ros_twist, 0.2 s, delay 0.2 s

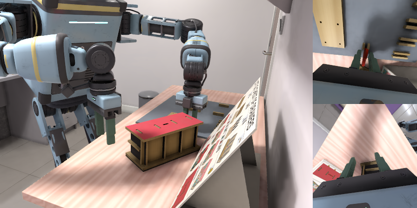R 530 -202 123, 3 0 -100, -98 18 -3, 57. L 526 192 39, 0 0 -100, 98 21 0, 22. Base. Camera 1037 -539 426, -65 68 -33, 72 70 3

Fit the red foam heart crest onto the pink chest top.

right_twist: {linear: {x: 0.000, y: 0.000, z: 0.000}, angular: {x: 0.00, y: 0.00, z: 0.00}}
right_gripper: {position: 0.057}
left_twist: {linear: {x: 0.000, y: 0.000, z: 0.000}, angular: {x: -0.02, y: 0.04, z: 0.00}}
left_gripper: {position: 0.000}
cmd_vel: {linear: {x: 0.000, y: 0.000}, angular: {z: 0.00}}
